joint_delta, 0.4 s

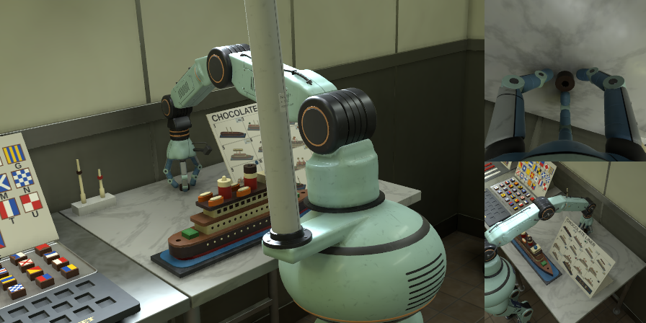R joints 5 66 49 1 59 -95, 666 -55 837, 0 0 -100, -1 100 0, 43, tips 0 -30 146, 25 14 146, -25 15 146. Torso joints 304. Base. Camera -773 849 1430, 75 -59 -30, -63 -77 -6

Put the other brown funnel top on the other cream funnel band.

R500501500500498500498t500504500i498498500m503499501
